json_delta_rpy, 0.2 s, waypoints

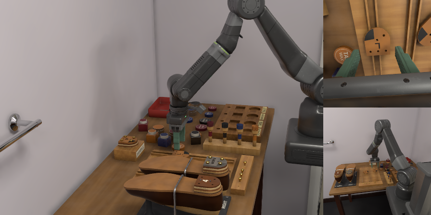R 552 181 71, 1 0 -100, 0 100 0, 65. Base. Camera 128 1652 783, 30 -89 -35, -95 -30 -4

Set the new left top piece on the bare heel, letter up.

{"arm": {"position": {"x": -0.5, "y": 2.3, "z": -2.6}, "rotation": {"roll": 0.1, "pitch": 0.1, "yaw": -0.2}}}
